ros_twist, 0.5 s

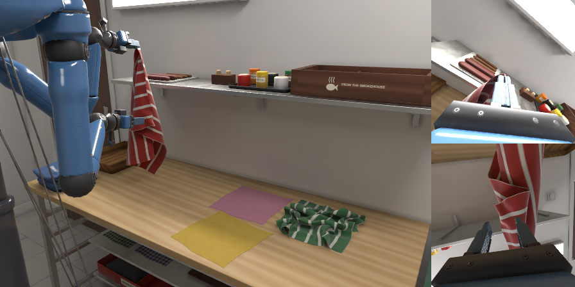R 479 -43 381, 98 13 -18, -13 99 -1, 52. L 573 13 682, 99 1 -15, 7 -92 40, 2. Base. Camera -539 -1097 724, 80 52 -30, 54 -84 -2

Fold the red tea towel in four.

right_twist: {linear: {x: 0.000, y: 0.000, z: 0.000}, angular: {x: 0.00, y: 0.00, z: 0.00}}
right_gripper: {position: 0.052}
left_twist: {linear: {x: 0.000, y: 0.000, z: 0.000}, angular: {x: 0.00, y: 0.00, z: 0.00}}
left_gripper: {position: 0.000}
cmd_vel: {linear: {x: 0.000, y: 0.000}, angular: {z: 0.000}}
